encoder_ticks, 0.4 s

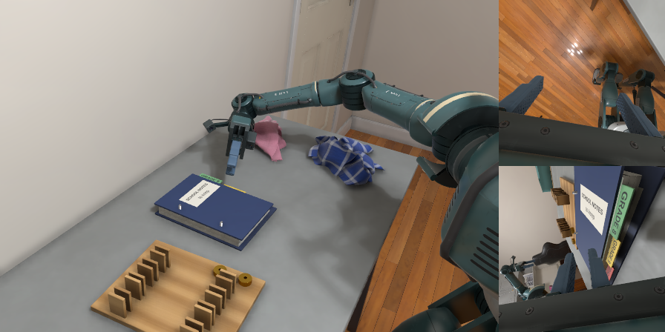R joints 75 73 -97 58 -12 86 -27, 466 -424 77, 20 92 -34, 5 -35 -93, 20. L joints 25 128 -2 116 133 -97 19, 273 390 295, 0 0 -100, 0 -100 0, 110. Torso joints 261. Base. Camera 531 490 645, -10 -85 -52, -99 8 7
2906,2879,950,2712,1908,3030,1745,20,2333,3500,2026,3370,3557,950,2269,110,261,0,0,2048

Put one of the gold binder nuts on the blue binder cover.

3024,2953,1026,2916,1682,2965,1579,44,2333,3500,2026,3370,3557,949,2269,110,261,0,0,2048
